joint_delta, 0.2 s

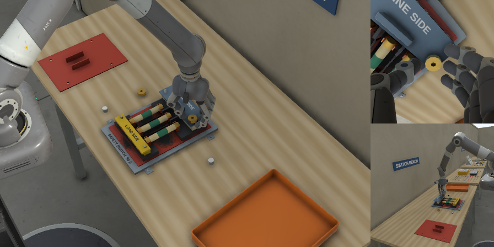R joints -24 49 -29 102 25 45 1, 607 10 958, 0 0 -100, 78 -63 0, 37, tips 0 -31 176, 30 28 178, 0 30 178, -30 28 178. Torso joints 910. Base. Camera 136 -1093 2293, 25 61 -75, 91 -42 -4

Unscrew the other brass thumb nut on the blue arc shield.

R451526432498569536725501t500500500i500500500m500500500r500500500 B500500500
